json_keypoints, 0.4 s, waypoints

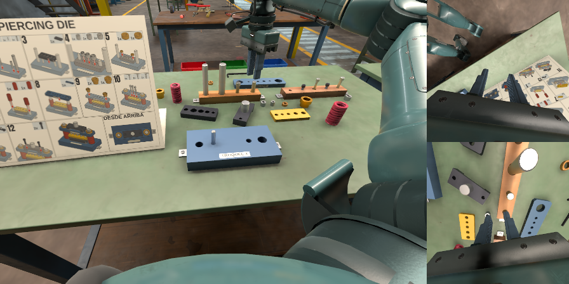R 509 -448 103, -1 0 -100, 100 -10 -1, 25. L 400 151 231, 0 0 -100, 94 35 0, 40. Base. Head -32 43. Camera 100 -44 332, 62 -39 -68, -53 -85 0
{"right": {"points": [511.0, -448.5, 223.0, 487.0, -445.8, 103.3, 531.8, -450.2, 102.7]}, "left": {"points": [399.8, 150.7, 351.1, 427.9, 161.6, 231.1, 371.2, 140.7, 231.1]}, "base": [0.0, 0.0, 0.000], "head": [-0.558, 0.751]}

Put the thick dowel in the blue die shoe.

{"right": {"points": [522.8, -466.1, 208.4, 499.6, -464.0, 88.6, 544.3, -468.8, 88.3]}, "left": {"points": [399.8, 150.7, 350.8, 427.9, 161.6, 230.8, 371.2, 140.8, 230.9]}, "base": [0.1, 0.1, 0.000]}
